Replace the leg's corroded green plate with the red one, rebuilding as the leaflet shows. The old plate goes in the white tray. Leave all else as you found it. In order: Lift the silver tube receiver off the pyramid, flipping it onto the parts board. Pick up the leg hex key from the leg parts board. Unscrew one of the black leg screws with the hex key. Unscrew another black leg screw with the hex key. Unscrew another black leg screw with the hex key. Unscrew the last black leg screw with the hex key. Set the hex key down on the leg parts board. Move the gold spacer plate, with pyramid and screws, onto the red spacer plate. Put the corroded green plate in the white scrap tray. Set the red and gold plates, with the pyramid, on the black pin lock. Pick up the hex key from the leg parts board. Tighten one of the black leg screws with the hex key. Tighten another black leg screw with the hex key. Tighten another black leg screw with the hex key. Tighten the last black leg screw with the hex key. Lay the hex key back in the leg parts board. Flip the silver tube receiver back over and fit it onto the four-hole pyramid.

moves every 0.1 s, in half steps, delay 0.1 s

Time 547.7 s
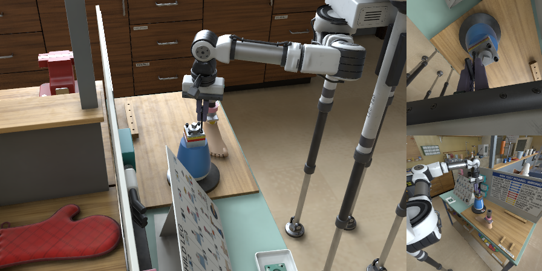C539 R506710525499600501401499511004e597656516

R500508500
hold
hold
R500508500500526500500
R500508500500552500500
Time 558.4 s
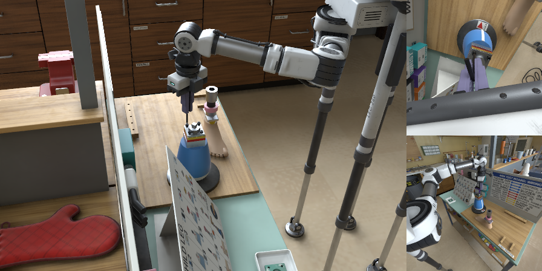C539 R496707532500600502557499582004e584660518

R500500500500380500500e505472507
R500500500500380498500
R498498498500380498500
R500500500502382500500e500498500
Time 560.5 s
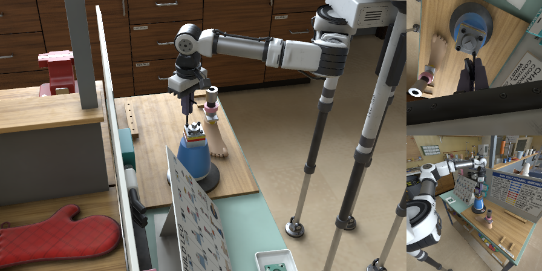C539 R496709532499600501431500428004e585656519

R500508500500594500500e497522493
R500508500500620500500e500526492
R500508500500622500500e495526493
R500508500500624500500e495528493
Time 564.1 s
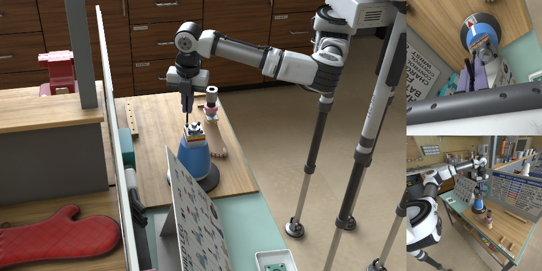C539 R495708532499600502599500513004e584665517

R500500500500380498500e505476505
R500500500500380498500
R500500500500380498500
R500500500500380500500
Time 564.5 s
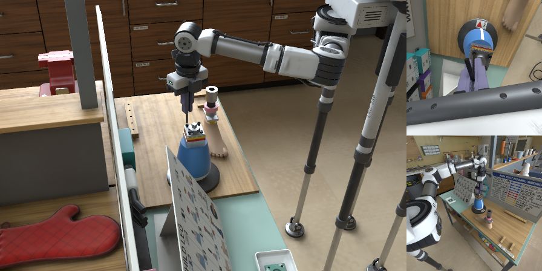C539 R496708532500600501558499582004e584661517

R500500498500380500500
R500500500502380498500e503478507
R500500500502380498500
R498498500500380500500e504470509
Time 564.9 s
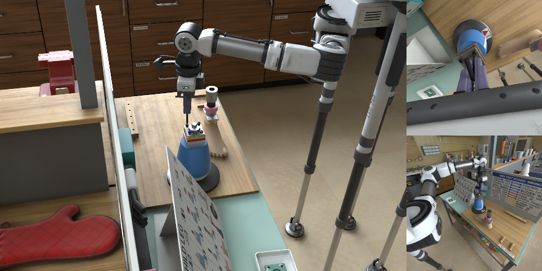C539 R495708532500600502479498598004e585657518

R500500500500382500500e503488503
R500500500502382500500
R500500500502380498500
R500500498502380498500e500496502
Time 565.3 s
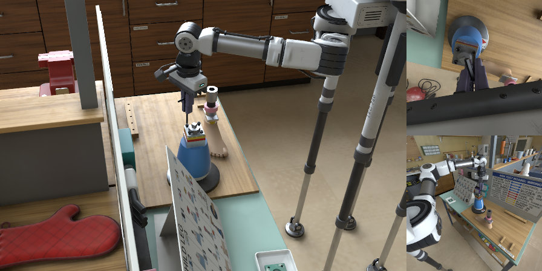C539 R495707532500600502414499551004e585655519

R500500500500380498500e498510498
R500500500500380500500
R500500500500380500500
R500502500502380500500e500502498
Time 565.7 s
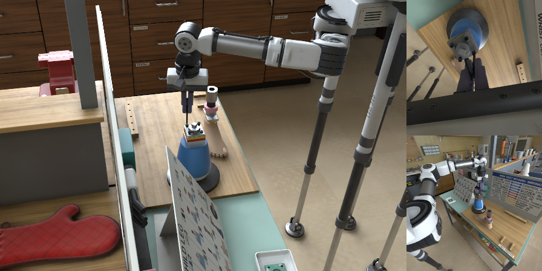C539 R495708532499600501402500481004e585655519

R502504500502386498500e499512496
R500506500502418498500
R500506500500456500500
R500508500500484500500
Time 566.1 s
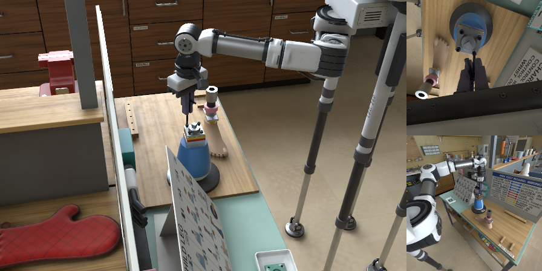C539 R496709532499600502429501429004e585656519

R500510500
R500508500500498500500
R500508500
hold
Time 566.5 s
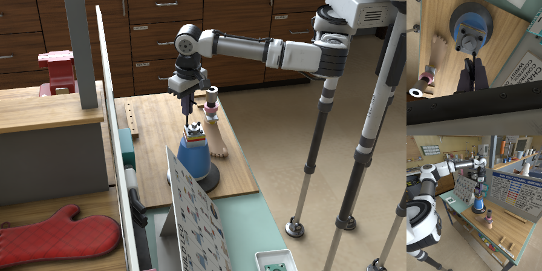C539 R496709532499600502431500428004e586656519

hold
R500508500500548500500
R500508500498594500500e495524493
R498508500498620500500e495526493
R498508500500622500500e495526493
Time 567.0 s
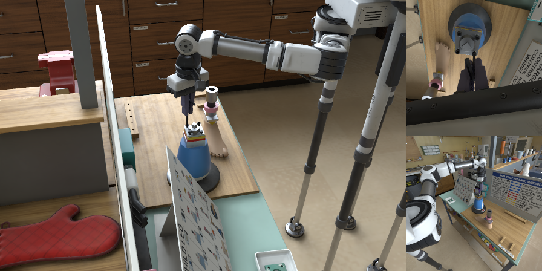C539 R496709532499600501408500460004e585659518

R500508500500624500500e495528493
R500508500500624500500e497526493
R500508500500624500500e497524495
R500508500500624500500e497524495
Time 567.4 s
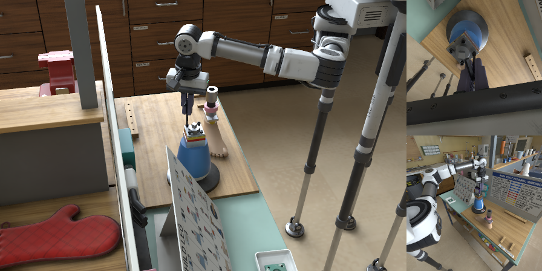C539 R496709532499600501414499551004e584664517

R500508500500624502500e497524495
R500508502500624500500e499522496
R500508502500624500500e495522497
R500508502498624500500e495524497
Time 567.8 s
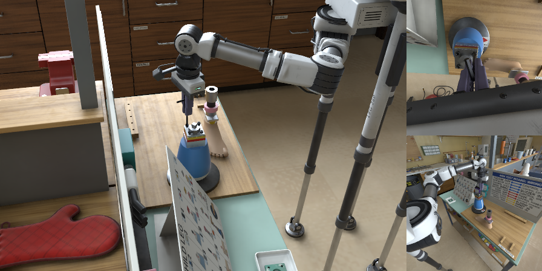C539 R496709532499600501480499598004e583668516

R500508500500624500500e497522497
R500510500500624500500e498518498
R500510500500624500500e498518498
R500508502500624500500e504500499
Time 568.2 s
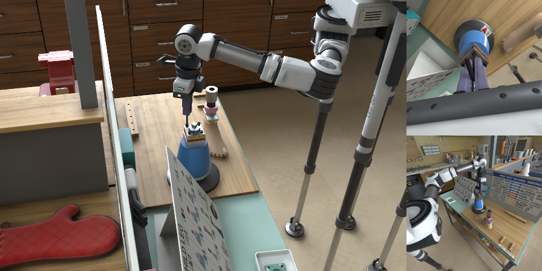C539 R496709532499600501551499586004e583671516

R500508500500624500500e502492500
R500508500500624500500e506494499
R500510500500622502500e500510498
R500510500500622502500e498514498
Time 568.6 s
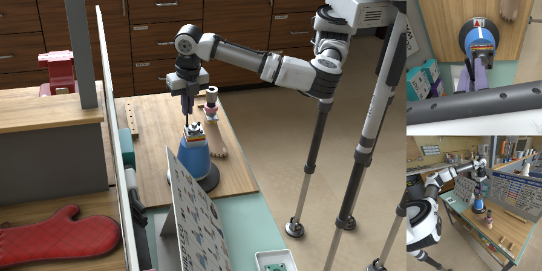C539 R496709532499600501600501509004e583670516

R500508500500624500500e500512498
R500508500498624500500e502492500
R500508500498624500500e502494500
R500510500500624500500e502506498
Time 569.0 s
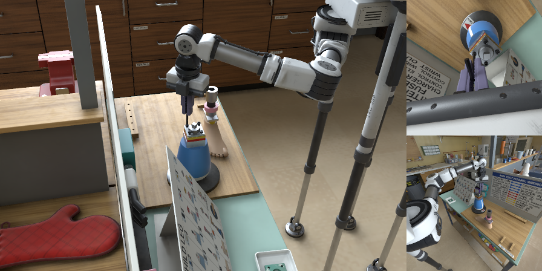C539 R496709532499600501580501440004e583669516

R500510500500624500500e498516498
R500508500500616500500e498516498
R500500500500578500500
R500492500500526500500
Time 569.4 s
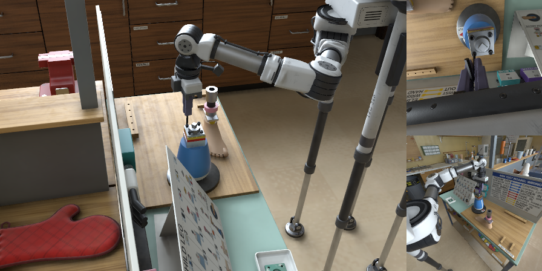C539 R496709532499600501510501400004e583671515

R500490500500462500500
R500492500500414500500e502484502
R500498500502388498500e503480503
R500500500502380498500
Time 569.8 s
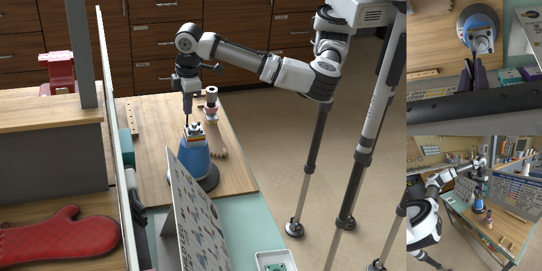C539 R496708532499600501544501410004e583669516

R500500500500380498500e503484503
R500498500500380500500
R500498500500380500500e505478503
R500500500502380498500
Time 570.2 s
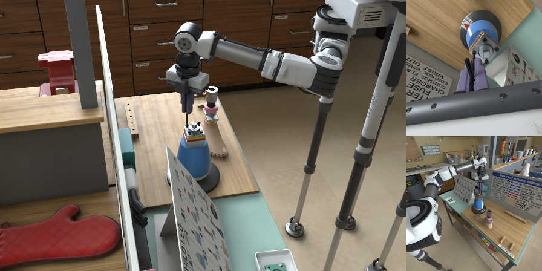C539 R496708532499600501598501482004e584666516

R500500500500380498500e503476505
R500502500500380498500e505476505
R500500500500380500500
R500500500502380500500
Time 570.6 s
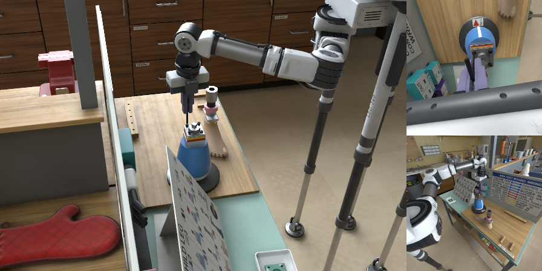C539 R496708532500600501580500560004e584662517

R500500500502380498500
R500500500502380498500
R498498500500382498500e503476507
R500500500500382498500
